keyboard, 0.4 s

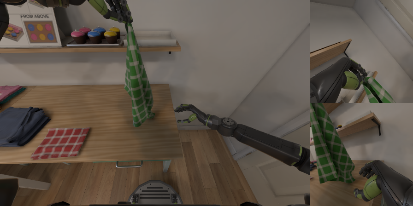R 130 459 348, -83 55 8, -14 -34 93, 46, tips 15 16 124, 21 77 126, 4 77 125, -12 78 122, -27 80 109. L -87 47 388, 51 74 44, -57 67 -47, 0, tips 17 -46 122, 27 -54 126, 4 -52 125, -12 -47 122, -27 -49 109. Base. Head 0 46. Camera 1432, 0 72 70, 100 0 0

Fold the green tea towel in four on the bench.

R> a16 f3 w3 k4 e3 j6 L> a3 f5 e8
